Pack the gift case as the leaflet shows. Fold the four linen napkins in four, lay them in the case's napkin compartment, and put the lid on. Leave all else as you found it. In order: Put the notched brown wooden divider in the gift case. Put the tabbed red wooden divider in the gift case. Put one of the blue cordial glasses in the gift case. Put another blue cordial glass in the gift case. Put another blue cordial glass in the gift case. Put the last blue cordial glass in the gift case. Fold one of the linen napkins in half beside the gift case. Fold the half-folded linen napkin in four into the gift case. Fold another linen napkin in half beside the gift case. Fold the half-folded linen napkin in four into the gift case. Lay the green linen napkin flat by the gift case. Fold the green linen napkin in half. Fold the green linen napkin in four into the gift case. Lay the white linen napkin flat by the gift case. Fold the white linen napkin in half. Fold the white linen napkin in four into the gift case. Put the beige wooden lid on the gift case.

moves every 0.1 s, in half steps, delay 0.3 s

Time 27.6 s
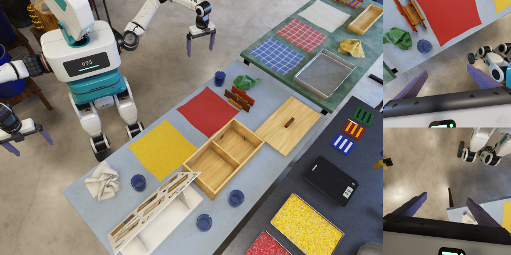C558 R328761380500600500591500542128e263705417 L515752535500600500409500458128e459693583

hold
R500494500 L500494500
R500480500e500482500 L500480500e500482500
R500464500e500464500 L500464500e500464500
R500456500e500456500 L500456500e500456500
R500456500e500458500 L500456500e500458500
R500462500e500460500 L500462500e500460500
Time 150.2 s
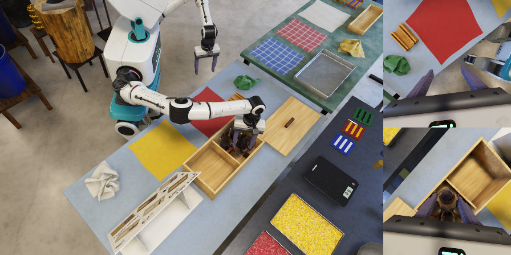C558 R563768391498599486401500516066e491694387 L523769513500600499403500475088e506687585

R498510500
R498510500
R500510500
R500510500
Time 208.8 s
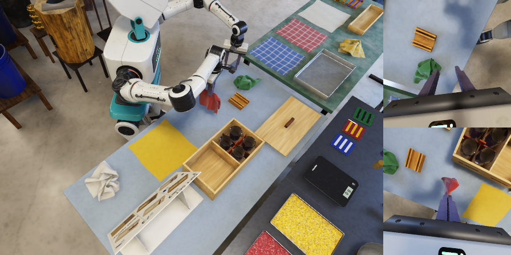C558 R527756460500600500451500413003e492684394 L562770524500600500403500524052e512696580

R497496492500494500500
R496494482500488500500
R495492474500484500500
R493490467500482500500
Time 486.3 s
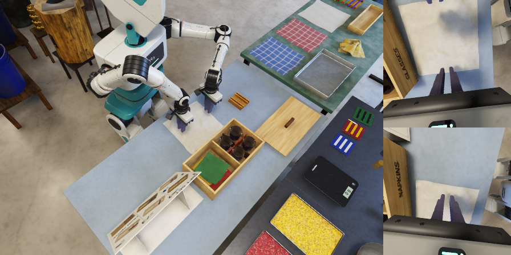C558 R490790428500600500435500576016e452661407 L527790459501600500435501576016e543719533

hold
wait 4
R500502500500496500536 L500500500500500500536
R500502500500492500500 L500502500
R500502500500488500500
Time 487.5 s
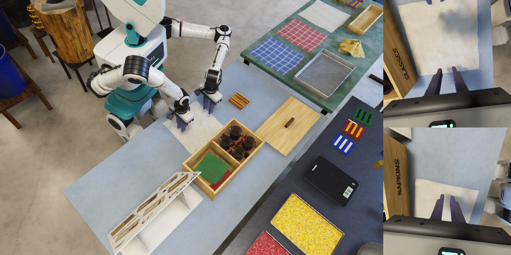C558 R490790428500600500429500571041e452662406 L527790459500600500435500576052e543719533

R500500500500480500500
R500500500500478500500 L500504500
R500502500500478500500
R500502500500480500500 L500504500
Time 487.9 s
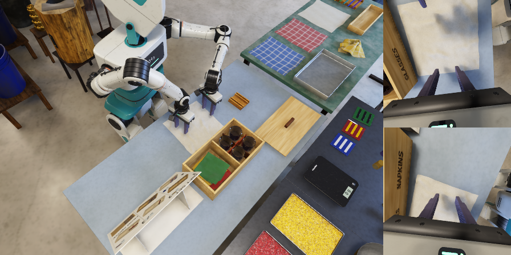C558 R490791428500600500420500560052e452663404 L527791459500600500435500576052e543719533

R500502500500480500500
R500502500500480500500 L500504502
R502502500500480500500
R502502500500480500500 L500504500
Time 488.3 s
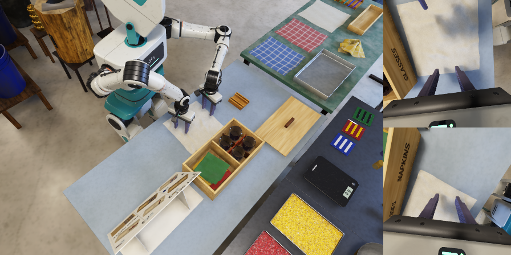C558 R490791428500600500411500546052e452664402 L527792459500600500435500576052e543720533

R500502500500478500500
R498502500500478500500 L500504500
R498502500500480500500
R500502500500480500500 L500502500
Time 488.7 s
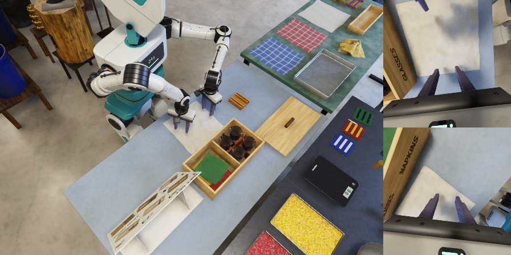C558 R491792428500600500405500532052e452666400 L527793460500600500435500576052e543720533

R502502500500480500500 L502502500
R502502500500480500500 L502504500
R500502500500480500500e498516478 L500504500
R498502500500480500500e495524466 L500504500
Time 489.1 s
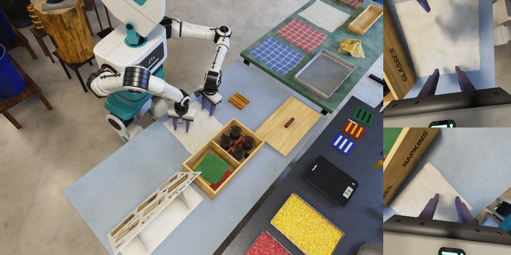C558 R490792428500600500401500516052e452667398 L527793460500600500435500576052e543721533

R500502500500480500500e495526466
R500502500500478500500e495526468 L500502500500498500500
R500502500500478500500e495526468 L500502500
R500502500500480500500e495528468 L500504500
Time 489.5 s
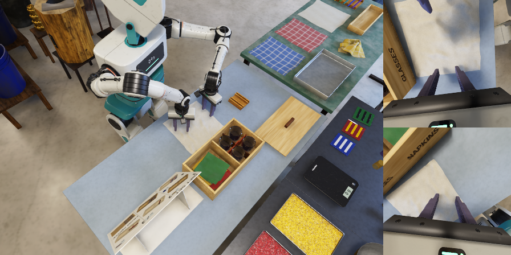C558 R490792428500600500400500501052e452671393 L527794460500600500435500576052e543721533

R500502500500480500500e495530470 L500504500
R500502500500480500500e495528474 L500504500
R500502500500480500500
R500502500500480500500 L500502500
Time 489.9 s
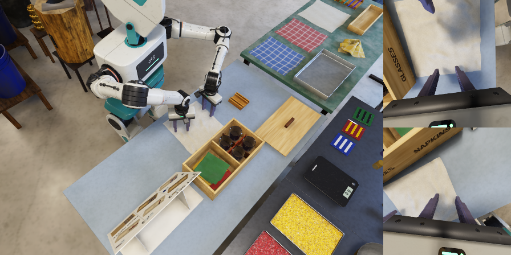C558 R491793428500600500401500485052e451677386 L527795460500600500434500575052e543721533

R502502500500480500500 L500504502
R502502500500480500500
R500502500500480500500 L500504500
R500502500500480500500
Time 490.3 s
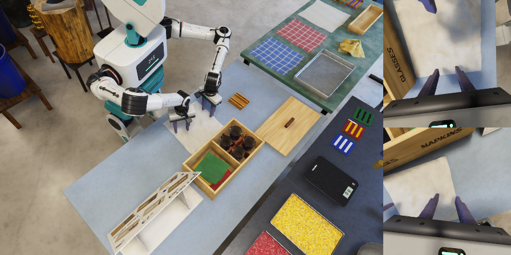C558 R491793428500600500405500469052e450680384 L527795460500600500434500575052e543722533

R500502500500478500500 L500504500
R500502500500478500500
R500502500500480500500 L500504500
R500502500500480500500
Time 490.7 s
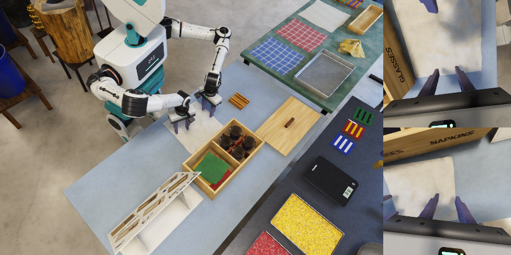C558 R491794428500600500411500455052e450681383 L527796460500600500434500575052e543722533

R500502502500480500500 L500504500
R500502502500480500500
R500502500500480500500 L500504500
L500502500
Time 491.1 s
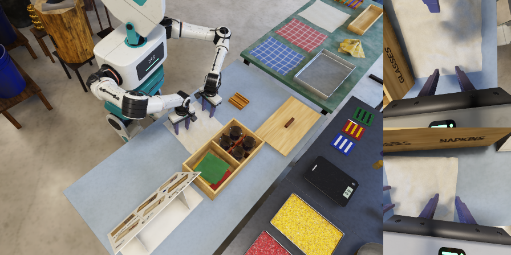C558 R491794428500600500419500441052e450682382 L527797460500600500434500575052e543722533

hold
hold
R500500500500490500500
R500502500500482500500 L500502500
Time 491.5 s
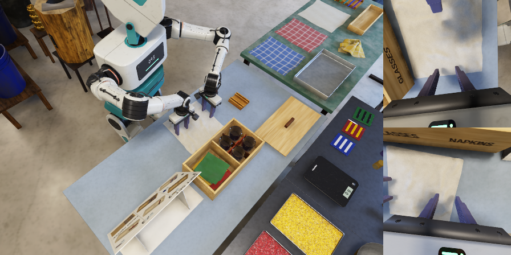C558 R491794428500600500426500433052e450683382 L527797460500600500434500575052e543723533

R500504500500480500500 L500504500
R502504500500480500500
R500502500500480500500 L500504500
R500502500500480500500
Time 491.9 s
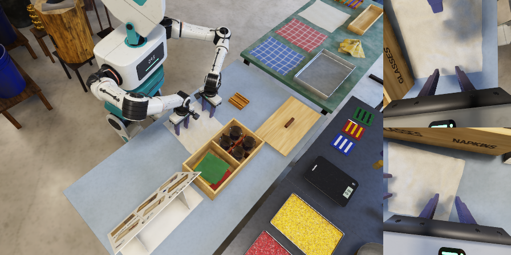C558 R491795428500600500432500427052e451684382 L527798460500600500434500575052e543723533

R500504500500478500500 L500504500
R500504500500478500500
R500502500500480500500 L500504500
R502502500500480500500
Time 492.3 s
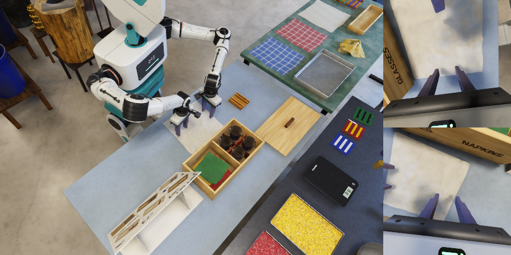C558 R491795428500600500444500417052e451685381 L527798460500600500434500575052e543723533

R502502500500480500500 L500504502
R500504500500480500500
R500504500500480500500 L500504500
R500504500500480500500
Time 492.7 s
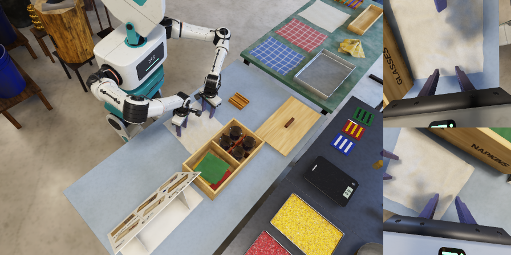C558 R491796428500600500458500409052e451686381 L527799460500600500434500575052e543724533

R500502500500480500500 L500504500
R500502500500480500500
R500502500500478500500 L500504502
R500504500500478500500
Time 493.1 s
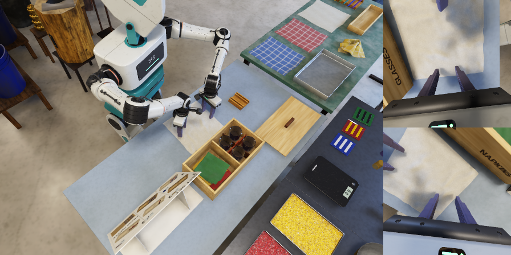C558 R491797428500600500473500404052e451688380 L527800460500600500434500575052e543724533

R500504500500480500500 L500504500
R500502500500480500500
R500502500502480500500e500498502 L500504500
R500504500502480500500
